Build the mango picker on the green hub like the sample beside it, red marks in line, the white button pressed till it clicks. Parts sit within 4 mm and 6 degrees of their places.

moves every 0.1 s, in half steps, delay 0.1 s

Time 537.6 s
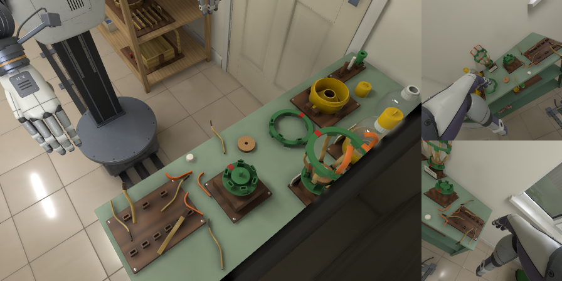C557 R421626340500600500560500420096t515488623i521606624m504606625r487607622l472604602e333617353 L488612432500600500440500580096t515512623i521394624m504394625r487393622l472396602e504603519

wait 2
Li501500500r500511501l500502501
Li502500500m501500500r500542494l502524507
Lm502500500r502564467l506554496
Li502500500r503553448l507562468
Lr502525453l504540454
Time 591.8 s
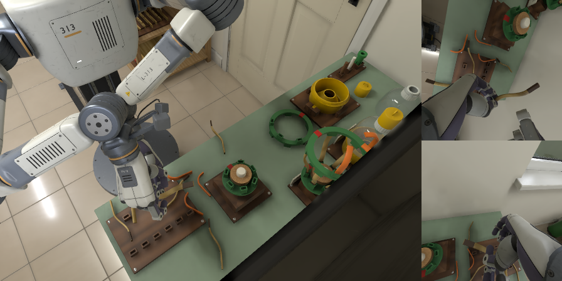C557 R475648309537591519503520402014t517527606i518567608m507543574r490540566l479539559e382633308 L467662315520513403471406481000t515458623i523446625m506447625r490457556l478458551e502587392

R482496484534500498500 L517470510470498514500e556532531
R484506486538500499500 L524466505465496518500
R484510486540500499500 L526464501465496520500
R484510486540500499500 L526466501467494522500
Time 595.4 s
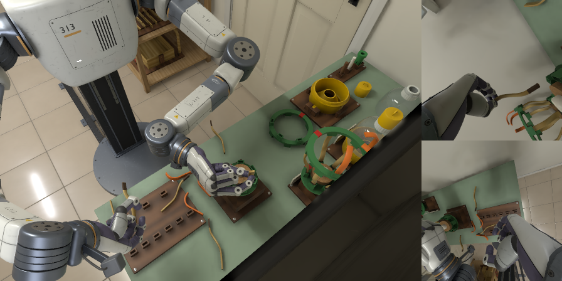C557 R463651302539536585507591459014t517527606i518567608m507543574r490540566l479539559e374640308 L521648319600500506494500600000t515459623i523446625m506447625r490457556l478458551e520641406

L500510500
hold
hold
L500500500
hold
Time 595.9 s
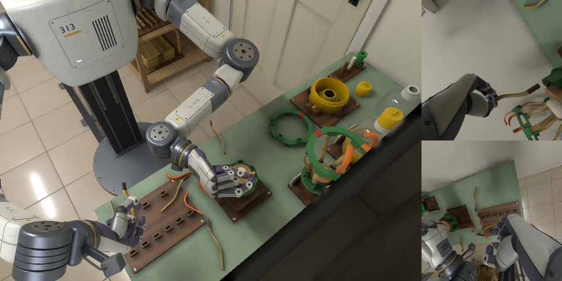C557 R463651302539536585507591459014t517527606i518567608m507543574r490540566l479539559e374640308 L521650320600500506494500600000t515459623i523447625m506447625r490457556l478458551e519643407

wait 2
L500502500502502500500
L502504500504502502500
L502506502504504502500
L502508502
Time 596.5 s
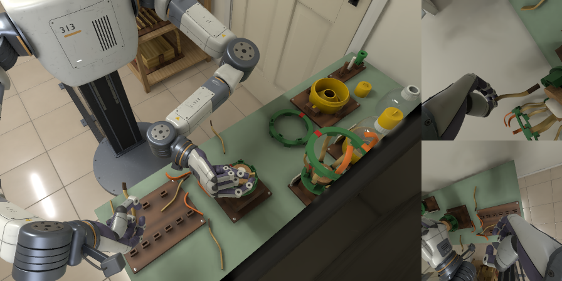C557 R463651302539536585507591459014t517527606i518567608m507543574r490540566l479539559e374640308 L521651320600501505495499600000t515459623i523447625m506447625r490457556l478458551e520643407

L500510502
L500508500
L500510498
L500510498
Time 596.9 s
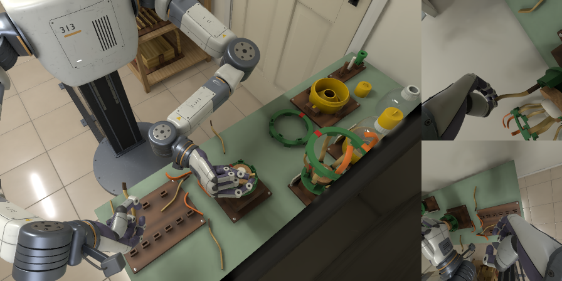C557 R463651302539536585507591459014t517527606i518567608m507543574r490540566l479539559e374640308 L522652320600501504496498600000t515459623i523447625m506447625r490457556l478458551e520644408

L498512500
L500510500
L500512500
L500512500
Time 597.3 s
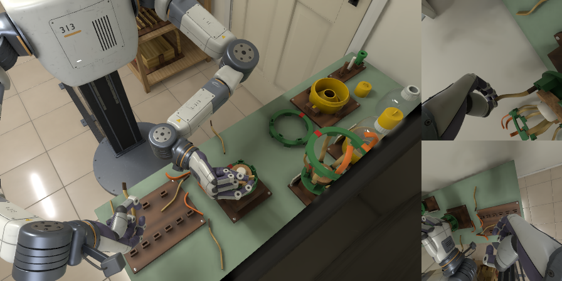C557 R463651302539536585507591459014t517527606i518567608m507543574r490540566l479539559e374640308 L521655320600501504496498600000t515459623i523447625m506447625r490457556l478458551e520645408

L500512500
L500512500
L500510500
L500508500
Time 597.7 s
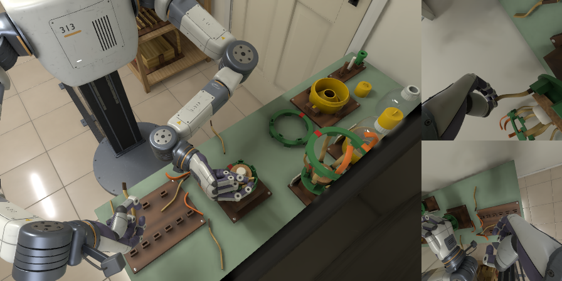C557 R463651302539536585507591459014t517527606i518567608m507543574r490540566l479539559e374640308 L521657320600501504496498600000t515459623i523447625m506447625r490457556l478458551e519646408

L500506500
Lt508452464m497528479
hold
hold
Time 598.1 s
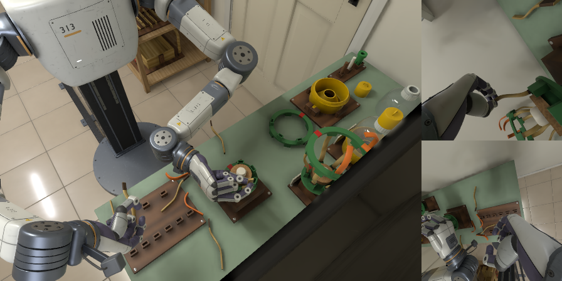C557 R463651302539536585507591459014t517527606i518567608m507543574r490540566l479539559e374640308 L521658320600501504496498600000t515459623i523447625m506447625r490457556l478458551e519646408

Lt503467482i496519490m498518489
Lt500494498i499503499m500504499
Lt500502500i500498500m500498500
Lt500503499i501496500m500496500
Lt500508499i501492500m500492500r500501501l500501501
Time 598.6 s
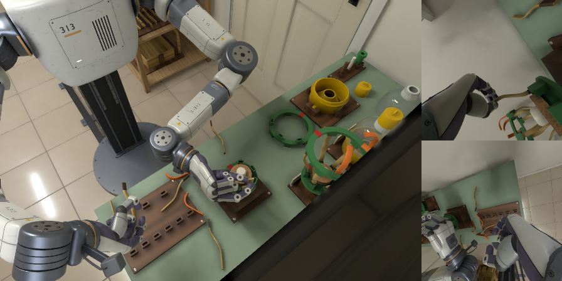C557 R463651302539536585507591459014t517527606i518567608m507543574r490540566l479539559e374640308 L521658320600501504496498600001t515462624i523445625m507445625r490457556l478458551e519646408

Lt500509500i500490500m499490500r500501502l501503503
Lt500507501i500494500m500495500r500502506l500501504
Lt500502501i500499500r500501504l501501503
Lm500501500r501503504l501500506
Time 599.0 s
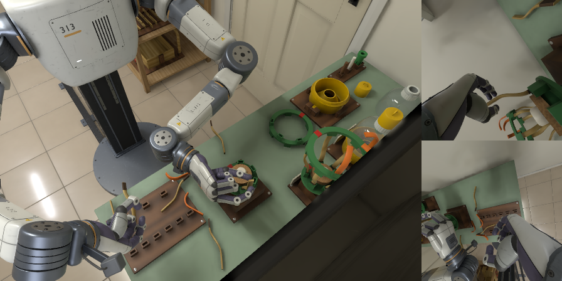C557 R463651302539536585507591459014t517527606i518567608m507543574r490540566l479539559e374640308 L521658320600501504496498600018t515470624i523436625m506437625r490459560l478460554e519646408

Lr501502503
Lr500501503
Lr500500502l500500502
L498500500
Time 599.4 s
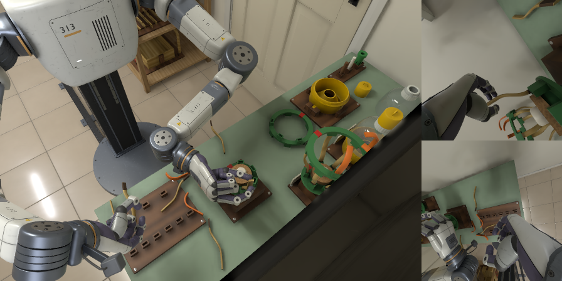C557 R463651302539536585507591459014t517527606i518567608m507543574r490540566l479539559e374640308 L521658320600501504496498600016t515469624i524438625m506437625r490461564l479461559e519646408

L492500501r500499502
L484496500
L476490499
L472482498502502502500
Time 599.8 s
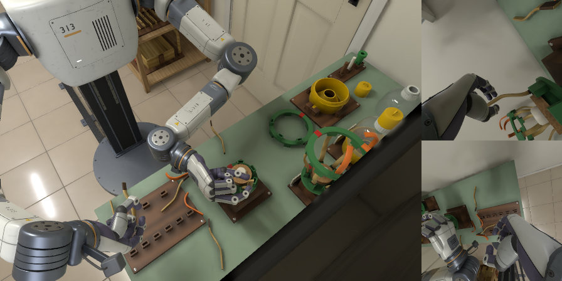C557 R463651302539536585507591459014t517527606i518567608m507543574r490540566l479539559e374640308 L519657320600501504496498600016t515469624i524438625m506437625r490460566l479461560e518646407

L470478500503506506500
L469478502505510511500e506482497
L469482504506516515500e511486505
L471490506507520521500e516492516
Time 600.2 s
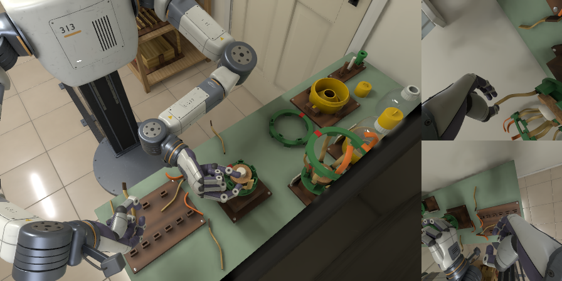C557 R463651302539536585507591459014t517527606i518567608m507543574r490540566l479539559e374640308 L513653320600507497503495600016t515469624i524438625m506437625r490460566l479461560e519644406

L471502506511524526500e519496523
L469510508513526528500e519500525
L465514508513526528500
L459516509513526528500
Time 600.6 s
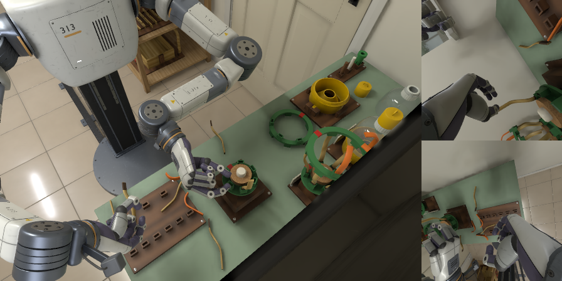C557 R463651302539536585507591459014t517527606i518567608m507543574r490540566l479539559e374640308 L506655321595526482521490597016t515469624i524438625m506437625r490460566l479461560e522644411

L453518508515524528500
L446520509517524528500
L440524509516524530500
L436526508518522531500
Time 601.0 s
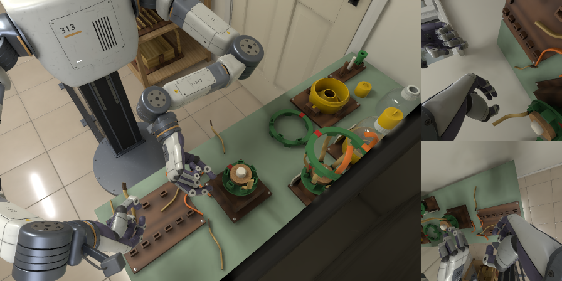C557 R463651302539536585507591459014t517527606i518567608m507543574r490540566l479539559e374640308 L497659322586543472537486592016t515469624i524438625m506437625r490460566l479461560e523645413

L434528510518520531500
L431528507520518531500
L428532509520518531500
L424534508522516531500
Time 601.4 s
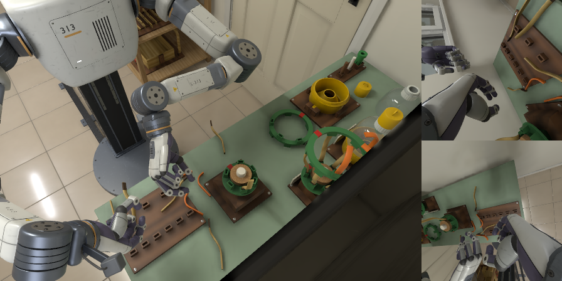C557 R463651302539536585507591459014t517527606i518567608m507543574r490540566l479539559e374640308 L481666324568566468554484582016t515469624i524438625m506437625r490460566l479461560e520648411

L422534508522514531500e478514481
L421534506522512533500
L421534506522510533500
L421536506524506533500
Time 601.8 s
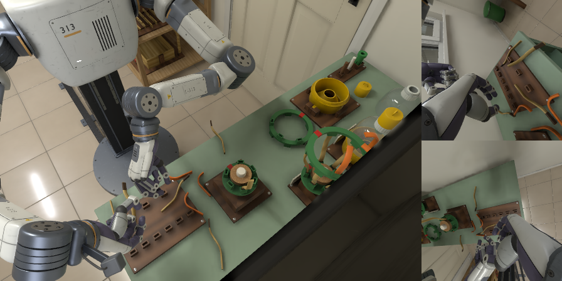C557 R463651302539536585507591459014t517527606i518567608m507543574r490540566l479539559e374640308 L467673325552581473564485576016t515469624i524438625m506437625r490460566l479461560e517651408

L421536506524504531500
L419538506524504531500
L421538506524502529500
L427540507523500527500
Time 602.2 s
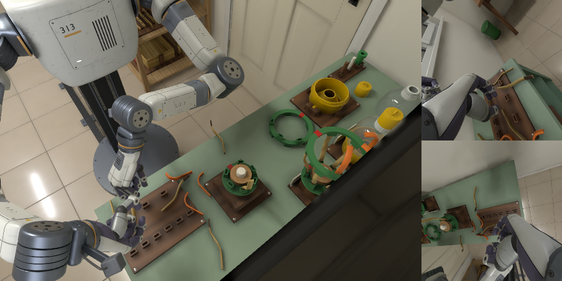C557 R463651302539536585507591459014t517527606i518567608m507543574r490540566l479539559e374640308 L450681327532594487569487571016t515469624i524438625m506437625r490460566l479461560e509656404

L439544504519500523500
L455546502514500518500
L473542503509500511500
L490534503
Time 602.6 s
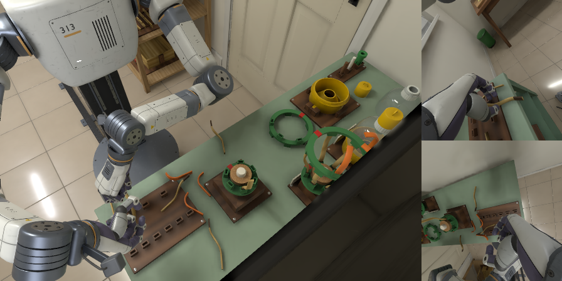C557 R463651302539536585507591459014t517527606i518567608m507543574r490540566l479539559e374640308 L438690328518598499571488569016t515469624i524438625m506437625r490460566l479461560e501663402

L498526500502500502500
L500516500
L500508500
hold
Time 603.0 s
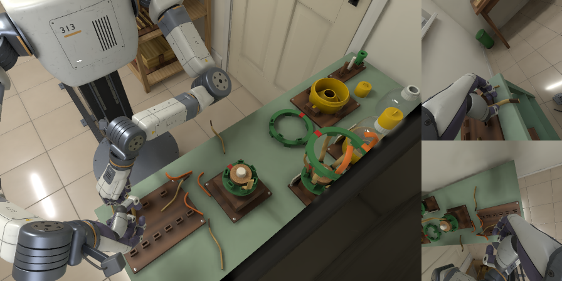C557 R463651302539536585507591459014t517527606i518567608m507543574r490540566l479539559e374640308 L437694329517599500571488569016t515469624i524438625m506437625r490460566l479461560e500665402

hold
L502506500
L504514499498498500500
L504524499498498498500
L504526499
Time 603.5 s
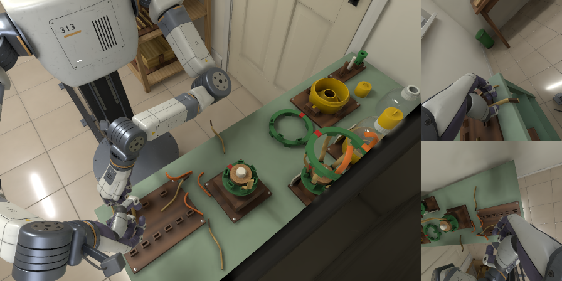C557 R463651302539536585507591459014t517527606i518567608m507543574r490540566l479539559e374640308 L438695328517599500571488570016t515469624i524438625m506437625r490460566l479461560e500665403

L504524499
L504520501
L502516500
L502510500
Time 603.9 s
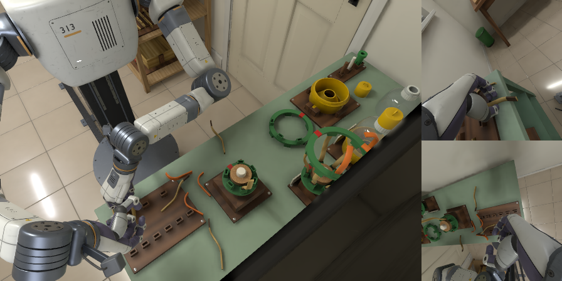C557 R463651302539536585507591459014t517527606i518567608m507543574r490540566l479539559e374640308 L438700328518598500570488570016t515469624i524438625m506437625r490460566l479461560e500667405

hold
L500502500
Lt500496500i500504500m500505500
hold
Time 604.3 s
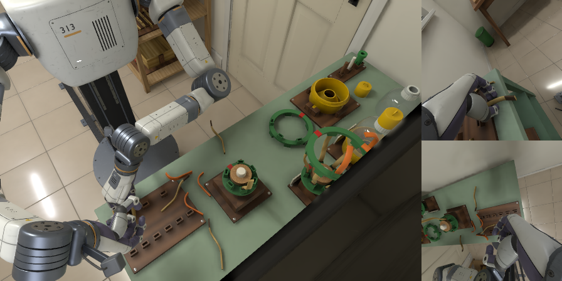C557 R463651302539536585507591459014t517527606i518567608m507543574r490540566l479539559e374640308 L439702328518598500570488570016t515469624i524438625m506438625r490460566l479461560e500668405

Lt500496500i500504500m500505500
Lt500496500i500505500m500505500
Lt500496500m500505500
Lt500496500i500505500m500505500
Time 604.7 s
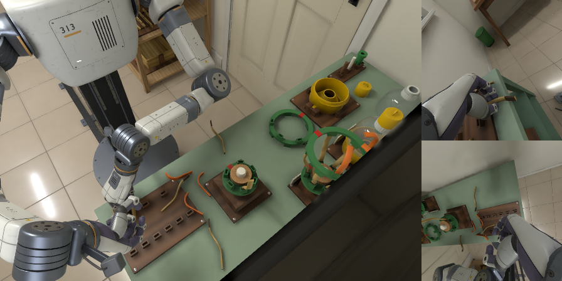C557 R463651302539536585507591459014t517527606i518567608m507543574r490540566l479539559e374640308 L439702328518598500570488570005t515464624i524443625m506444625r490460566l479461560e500668405

Lt500496500i500505500m500505500
Lt501490496i499505498m500505497
Lt504468484i496515493m499515491r500500498l500500498
Lt508451466i494524486m498523483r500500497l501500497
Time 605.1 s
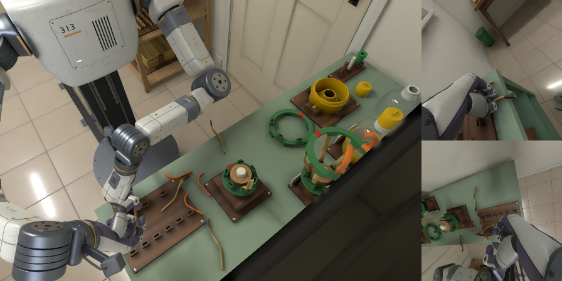C557 R463651302539536585507591459014t517527606i518567608m507543574r490540566l479539559e374640308 L439702328518598500570488570000t515461624i523447625m506448625r490460565l479461559e500668405

Lt510449460i494527483m498526481
Li494529482m500526481r500500497l501499497
Lr500500497
Ll500500498
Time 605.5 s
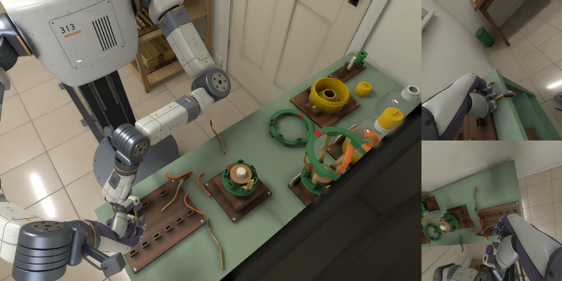C557 R463651302539536585507591459014t517527606i518567608m507543574r490540566l479539559e374640308 L439702328518598500570488570000t516459623i523446625m506448625r490460562l479460556e500668405

Lt508451462r500500497l500500498
hold
Rt500500501i499501502m499500501 Lr500499497l500499498
Rt501494509i499508511m499501512
Rt500480517i501523517m498511532
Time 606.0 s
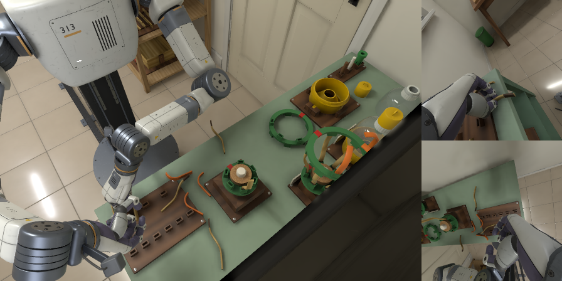C557 R463651302539536585507591459014t517526607i517568609m506543575r490540566l479539559e374640308 L439702328518598500570488570000t516459623i523447625m506448625r491460558l479460553e500668405

Rt499468516i503532514m499540547 Lr499499499l500499498
Rt500468508i505526506m501560538
Rt498479501i506513501m502548519
Rt498491498i504506499m502530503 Lr500499499
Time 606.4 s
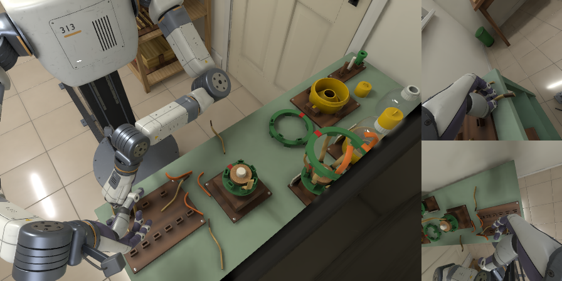C557 R463651302539536585507591459087t517493624i520602625m505588625r490540566l479539559e374640308 L439702328518598500570488570000t516459623i523447625m506448625r490459557l478458551e500668405

hold
hold
hold
L500494500
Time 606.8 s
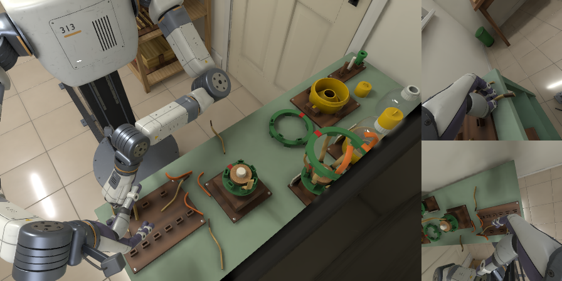C557 R463651302539536585507591459096t515488623i523605624m507606625r490540566l479539559e374640308 L439702328518598500570488570000t516459623i523447625m506448625r490458556l478458551e500668405

L500486500
L500470500
L502454500500498500500
L506430503500496502500
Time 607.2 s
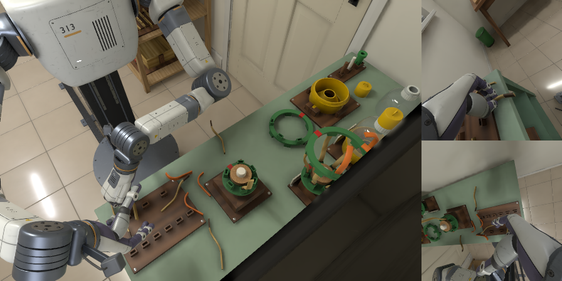C557 R463651302539536585507591459096t515488623i523605624m507606625r490540566l479539559e374640308 L439698328518598499570488570000t516459623i523447625m506448625r490458556l478458551e501666404

L513414506501492504500
L517416508503492504500
L517428508503492504500
L517438508503492504500
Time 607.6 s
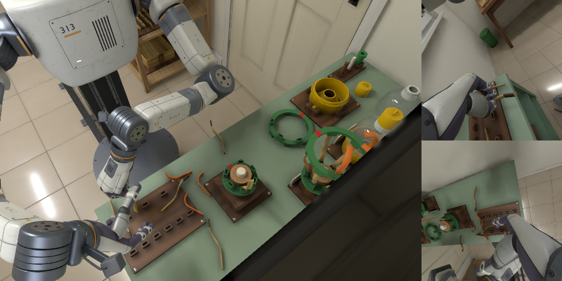C557 R463651302539536585507591459096t515488623i523605624m507606625r490540566l479539559e374640308 L441682330515599501567489573000t516459623i523447625m506448625r490458556l478458551e503660401

L517440508501490504500
L519440507501490504500t508452463r500499499
Rt500510502i501494501m500494500 L519440508503490504500
R498502502502502496500t500517502i501488501m500488500 L521440509503490504500
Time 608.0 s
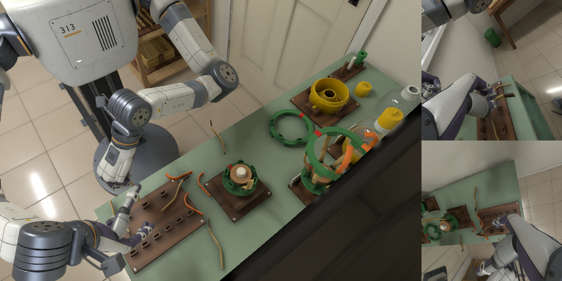C557 R463651302539536585507591459096t515488623i523605624m507606625r490540566l479539559e374640308 L444670331512599503563490577000t516459623i523447625m506448625r490457556l478458551e506655400

R495504505503506492500t500516501i500488500m500488500 L521438509503488504500e517464492
R493508511504510486500t500512500i500493499m500488500 L521438509503488504500e529448496
R490510517505514480500t500510500i500492499m500488500 L519438508503488504500e533442498
R485514522508516473500t500515500i500488500m500488500 L519438508503488504500e530444500
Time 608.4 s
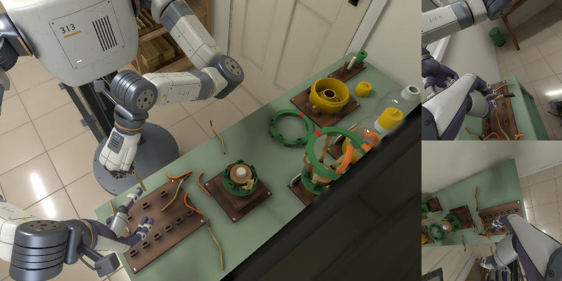C557 R463651303543533584510591460073t515505625i524592625m506593625r490540566l479539559e370642309 L448660333509599506558490581000t516459623i523447625m506448625r490457556l478458551e509649399

R483516526508520469500t500515500i500488500m500488500 L521440509503488506500e530444504
R483518526508522467500i500488500m500488500 L521438509503488506500e526446503
R485516526508520469500t500509500i500488500m500488500 L521440509503488506500e527442508
R484516528508520467500t500509500i500488500m500488500 L523438509503488506500e523440507
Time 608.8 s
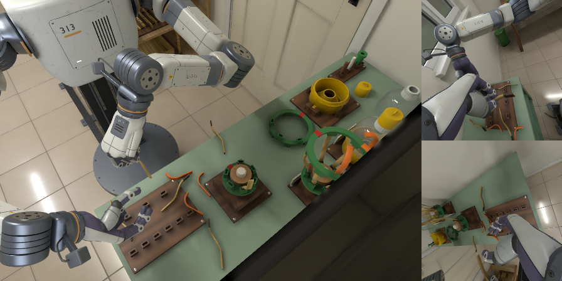C557 R460654308559519579523590462043t515521625i524579625m506578626r490540566l479539559e356652313 L452647335504600508551491585000t516459623i523447625m506448625r490457556l478458551e515638400

R484516528508520467500t500508500i500488500m500489500 L523438509503486506500e521446509
R484518528510522467500t500503499i500498499m500497499 L523440509503486506500
R485518526510522469500t500503500i500496500m500496500 L523442509503486506500t507452464
R485518526508522467500t500502499m500498499 L525442509505484507500
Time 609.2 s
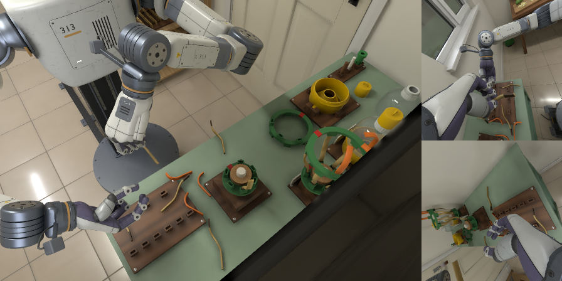C557 R458657313573497569538585463022t515529624i524566625m506566625r490540566l479539559e339664324 L457634337498599511542491590000t516459623i523447625m506448625r490457556l478458551e519626401

R486518528508520467500t500507498i499495499m500496499r500501498l500501498 L525440509505482509500
R486518528508520467500t500501500i500499500m500499500r500500501l500500501 L531428510507476511500
R488518529510520467500t500504499i500498499m500498499r500500499l500501500 L539418511506470515500
R488518529508522469500t500498501i500501501m500501501r500500501l500500501 L541422511508466515500
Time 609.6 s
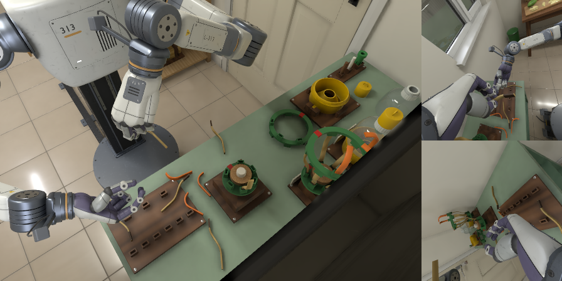C557 R455659318579477557551576461015t515533623i523563625m506563625r490540565l479539559e330672337 L462621339490599514530490595000t515459623i523447625m506448625r490457556l478458551e521619403

R492516529508520471500t500503499i500497499m500498499r500500499l500500499 L537440509508464517500
R502508529507518475500t500499500i500501500m500500501r500500501l500500501 L532458504510464517500e514474518
R515498526507514479500t500498501i500500501 L528474502510464517500e519468527
R525490525504508486500i500501501m500501501 L526486499508464515500e519476527
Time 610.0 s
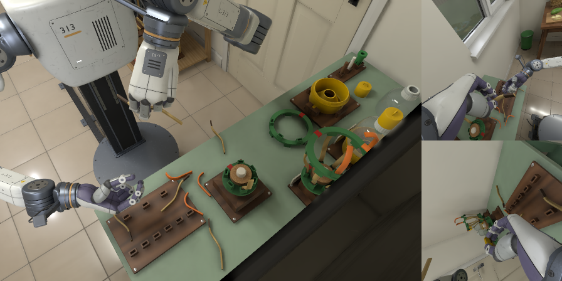C557 R454661323579460546559569458013t515534623i523562625m506562624r490540565l479539559e327679347 L468610340477596515510487599000t515459623i523447625m506448625r490457556l478458551e523615405

R529486524 L522494499508464515500e515492522
R526484517t500499500 L519498496508464517500e512500518
R519492510500500500500 L519502494508464517500e512504518
R509494505 L521502497508464517500e510506515
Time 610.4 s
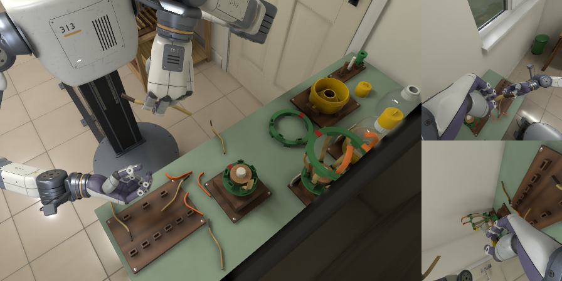C557 R459658327578455542562566457016t515531624i523563626m506563625r490540566l479539560e331682348 L472608340462592513487481597000t515459623i523447625m506448625r490457556l478458551e526612409

L520500499508464517500
L518502498508464517500
L519500496508464517500
L519502496508464517500
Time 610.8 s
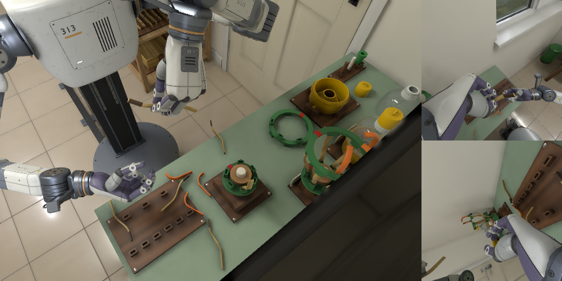C557 R460657328578455542562566456017t515531624i523562626m506563625r490540566l479539560e332682347 L475608339449586506466473590000t515459623i523447625m506448625r490457556l478458551e528613412

L518502498508464517500
L518502498510464517500
L518502498510464517500
L518502498508464517500t506452464i493530481
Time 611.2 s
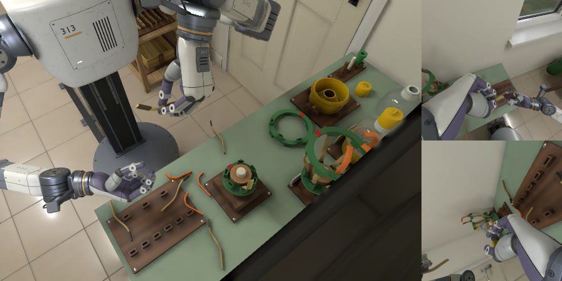C557 R460657328578455542561566456017t515531624i523562626m506563625r490540566l479539560e332682347 L478608338439579497449463578000t515459623i523447625m506448625r490457556l478458551e529614414

L518504498508466515500
L516506498508466515500
L515508496510464517500
L511516493508464517500
